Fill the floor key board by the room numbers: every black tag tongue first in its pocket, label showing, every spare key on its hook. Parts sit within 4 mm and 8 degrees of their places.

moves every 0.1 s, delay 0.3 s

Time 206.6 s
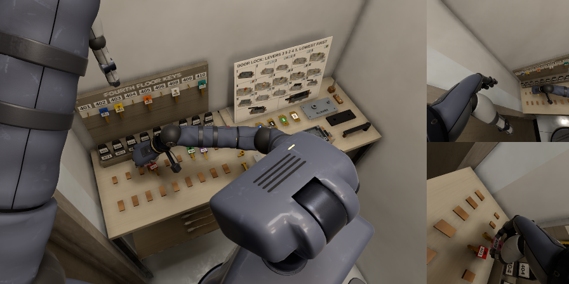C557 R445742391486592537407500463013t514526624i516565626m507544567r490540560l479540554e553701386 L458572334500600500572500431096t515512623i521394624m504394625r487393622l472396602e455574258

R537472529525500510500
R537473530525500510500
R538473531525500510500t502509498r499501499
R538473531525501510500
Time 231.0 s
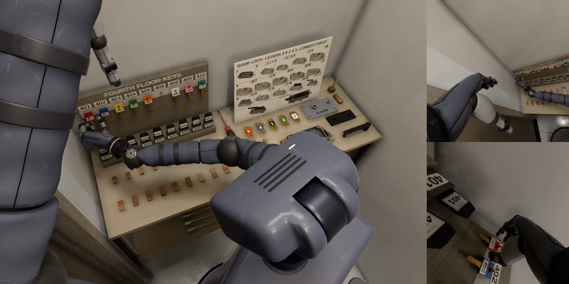C557 R400707404462497593407498462023t515520625i515573626m507544574r490540566l478539560e520698371 L457572334500600500572500431096t515512623i521394624m504394625r487393622l472396602e455574257

R556513485478501492500e543507522
R557517492477501491500e545504521
R557520502477501491500e546500520
R556522510478502491500t500501500e548494521
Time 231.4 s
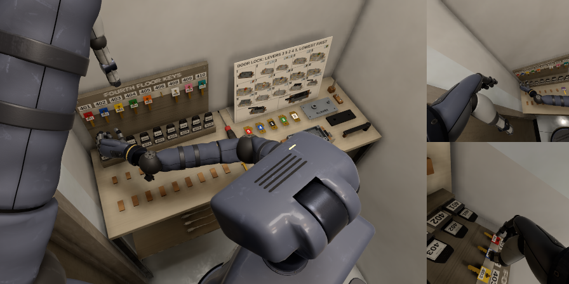C557 R421712395464525590407497464023t515520625i515573626m507544574r490540566l478539560e538703379 L458572334500600500572500431096t515512623i521394624m504394625r487393622l472396602e455574257

R555524515478502491500
R554524516478502491500
R554524517477502492500
R554524517477501492500
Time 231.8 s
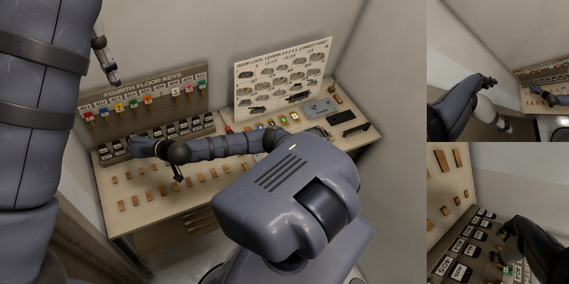C557 R445723396471557577406498466023t515520625i515573626m507544574r490540566l478539560e558701387 L458572334500600500572500431096t515512623i521394624m504394625r487393622l472396602e455574258

R554525518478501491500
R554525518478502491500
R553525518478502492500
R551524518478502492500
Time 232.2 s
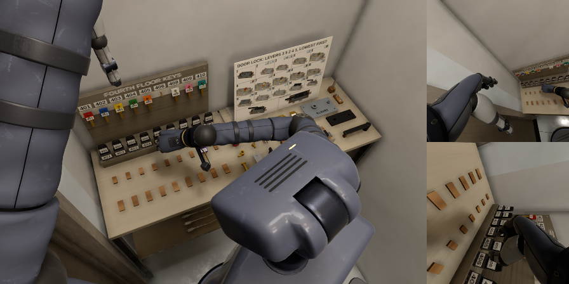C557 R468734402480581555405498467023t515521625i515573626m507544574r490540566l478539560e579692393 L458572334500600500572500431096t515512623i521394624m504394625r487393622l472396602e455574258

R544521516481501493500
R534516512486501495500
R523511508490501496500
R515507505494501497500
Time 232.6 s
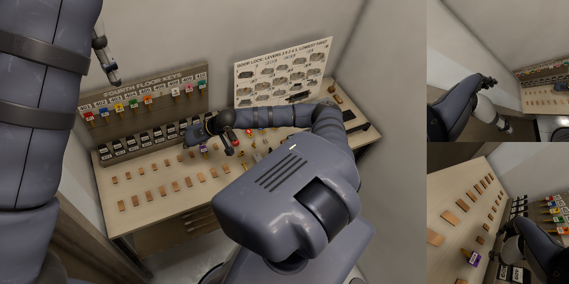C557 R490745407490596528405499469023t515521625i515573626m507544574r490540566l478539560e594681395 L458572334500600500572500431096t515512623i521394624m504394625r487393622l472396602e455574258

R508503503496500498500
R503501501
hold
hold
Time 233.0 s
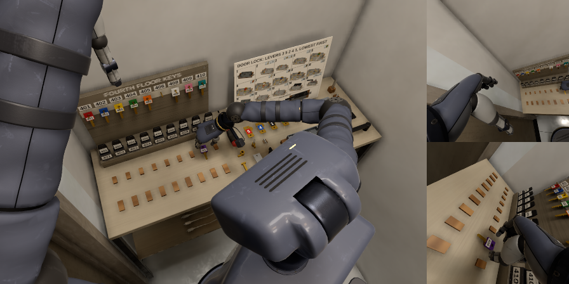C557 R498748409494598517405500470023t515521625i515573626m507544574r490540566l478539560e597679394 L458572334500600500572500431096t515512623i521394624m504394625r487393622l472396602e455574258

R500500500
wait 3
R494511501
R489521502
R491523502
R496518501
